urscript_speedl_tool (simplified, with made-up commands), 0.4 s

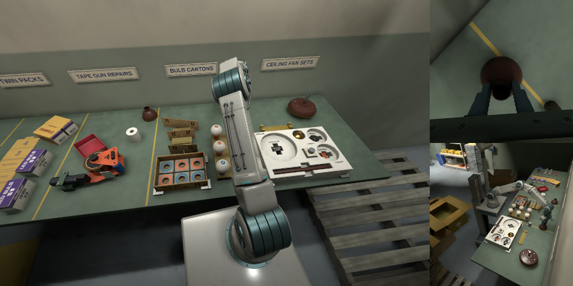R 105 607 751, -1 100 0, 87 1 -49, 35. Base. Camera 669, 0 79 62, 100 0 0

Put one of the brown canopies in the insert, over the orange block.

speedl(in_tool([0.000, 0.000, -0.004, 0.00, 0.00, 0.00]), a=5)
rq_move(188)
set_base([0.000, 0.000, 0.000])
